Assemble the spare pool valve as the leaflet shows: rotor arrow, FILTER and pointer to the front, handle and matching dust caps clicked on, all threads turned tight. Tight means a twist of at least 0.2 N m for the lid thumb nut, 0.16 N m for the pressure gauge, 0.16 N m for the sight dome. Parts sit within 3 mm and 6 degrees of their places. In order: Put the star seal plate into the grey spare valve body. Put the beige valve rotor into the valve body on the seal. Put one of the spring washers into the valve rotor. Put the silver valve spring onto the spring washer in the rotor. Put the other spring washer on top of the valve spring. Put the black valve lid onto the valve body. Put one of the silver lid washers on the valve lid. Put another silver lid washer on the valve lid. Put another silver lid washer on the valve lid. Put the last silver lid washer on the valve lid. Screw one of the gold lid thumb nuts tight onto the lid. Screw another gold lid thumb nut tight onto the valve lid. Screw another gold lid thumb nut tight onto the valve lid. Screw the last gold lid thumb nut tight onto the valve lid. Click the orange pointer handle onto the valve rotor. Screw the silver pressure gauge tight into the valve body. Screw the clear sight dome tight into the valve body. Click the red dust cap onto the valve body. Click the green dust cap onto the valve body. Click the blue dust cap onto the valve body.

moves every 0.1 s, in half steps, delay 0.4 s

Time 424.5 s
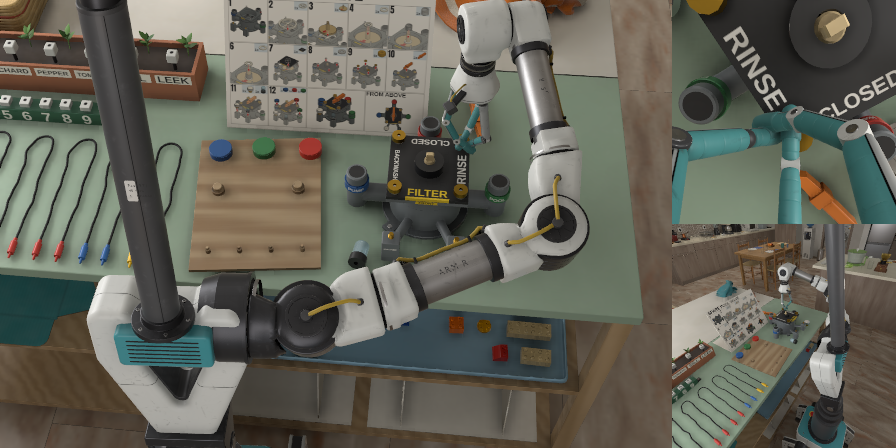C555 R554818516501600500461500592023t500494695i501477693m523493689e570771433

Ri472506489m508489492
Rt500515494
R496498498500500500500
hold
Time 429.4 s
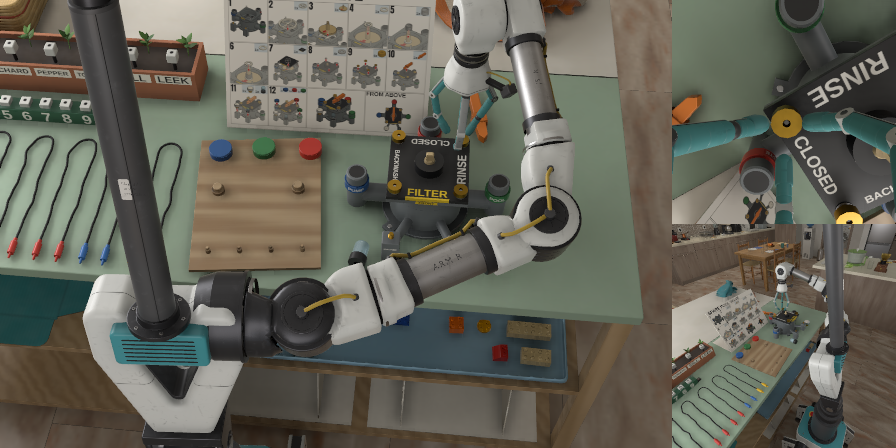C555 R549816519498600500418498443033t500479699i521513699m480512700e569771437

R498496499500362500500i498492499
R497498501500362500500i497491499
R496498498500362500500i495494498e500498500
R496496498501360498500
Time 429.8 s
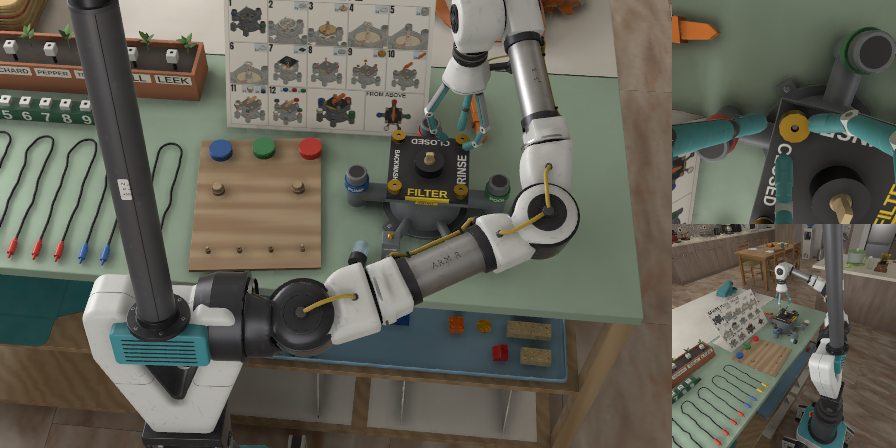C555 R549816519499600498482498402037t500477700i522517700m480512700e569771437

R497496496501360498500i498500499
R497496496501362498500i500503501
R497498496498362499500i501504501
R499498497498362499500
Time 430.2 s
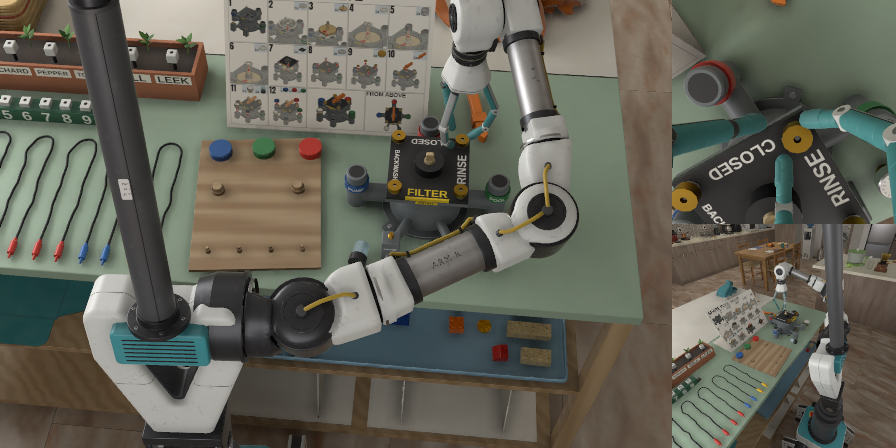C555 R549816519500600498557498418033t500477700i520508699m480512700e568770438

R499498497498362499500m503501499e501500498
R500498500500394500500m505503499
R498496499500436500500m506502499
Rm507502499
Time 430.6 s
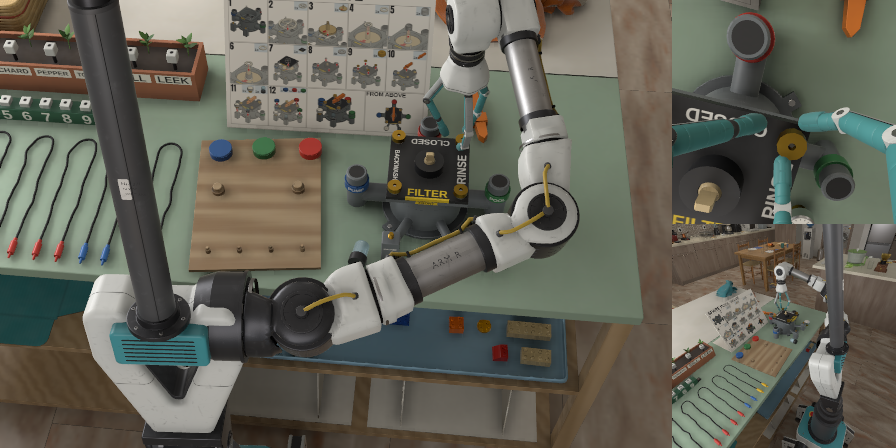C555 R549816519501600499600498493035t500477700i520511700m476509700e569771438

R497496501m509502499
hold
Rm507498498
R499496497t500504500i496498500m502498499
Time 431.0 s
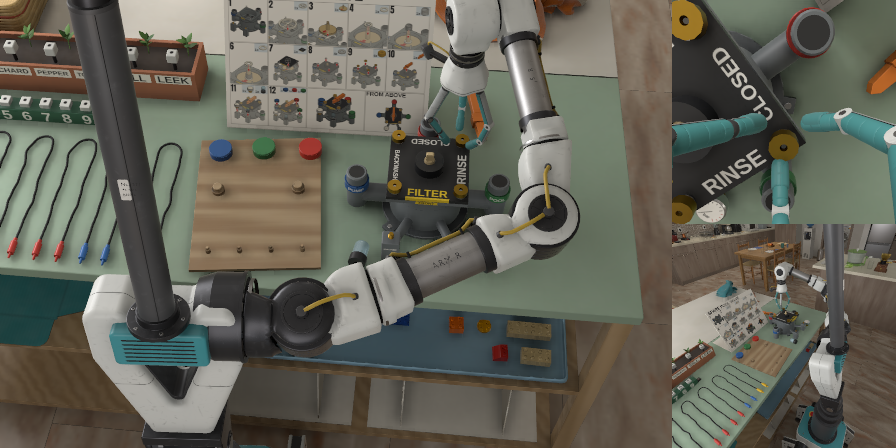C555 R549816519502600499593499538036t500477700i520511700m476513700e569771437

R505496489t500505500i495497500m501498499
R510496485502514501500t500506500m500498500
R508496484502554501500t500505500i495497500
R504498491502598501500t500505500i495497500
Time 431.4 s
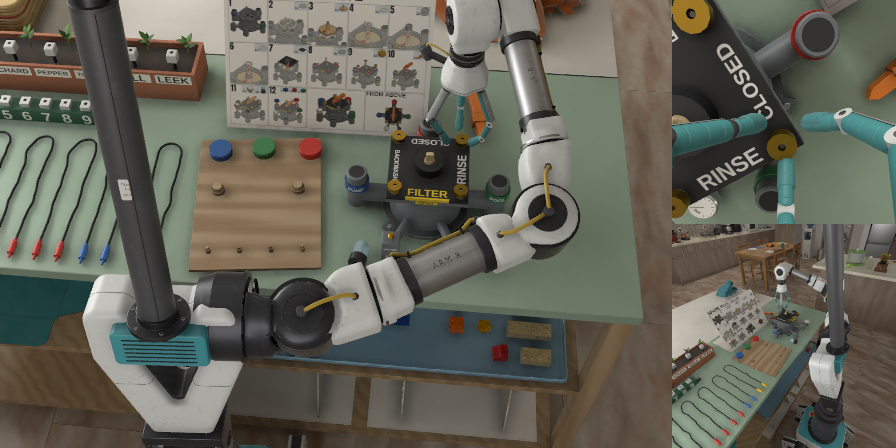C555 R549816519502600499592499539034t500478700i519511700m478515700e569771437

R500498496500628500500t500502499i498499499m502498499
R499498497500640500500t500511496i486493494m514492495
R499498497500642500500t500520492i474487488m525485490e500496500
R500498496501644498500t500527489i464484483m531482486
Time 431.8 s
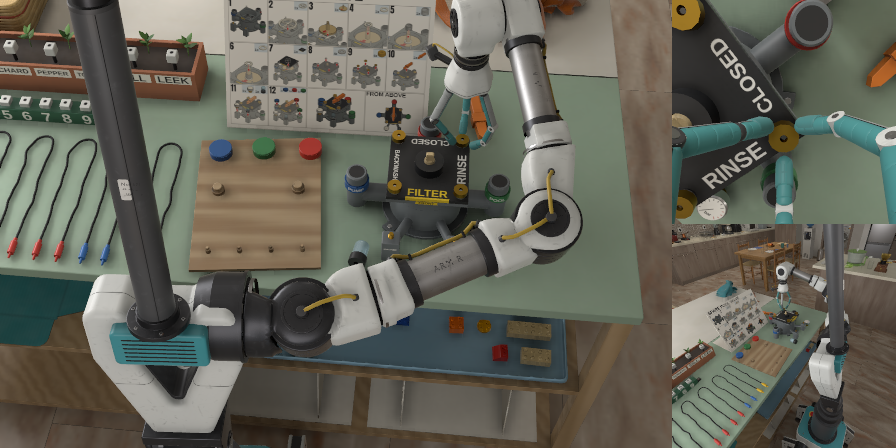C555 R551816517501600500599499517026t500484700i515508700m478513700e570771435

R500496496501644498500i463488483m526481488
R500496496503646499500i461493483m521478489
R502502496502646501500i466493485m521479489
R503502495500646500500i468496486
